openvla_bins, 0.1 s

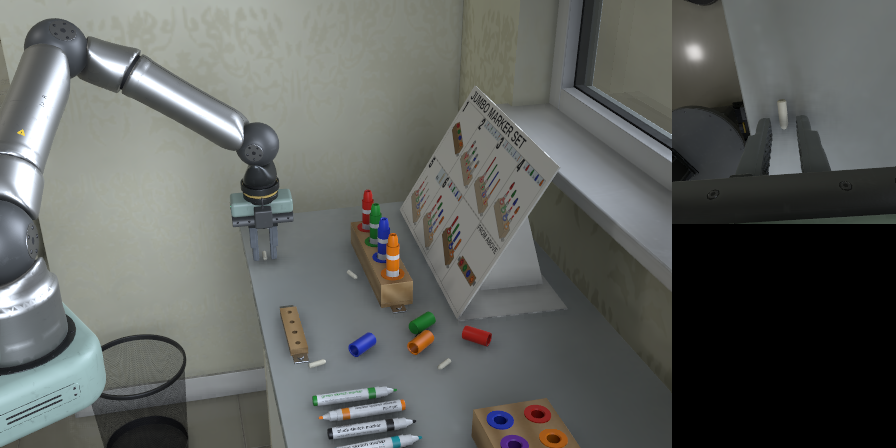R -135 53 1537, 2 86 50, 99 -9 13, 22. Base. Camera 763, -2 -89 -46

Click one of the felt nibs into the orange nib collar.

128 129 128 128 128 128 51 128 128 128
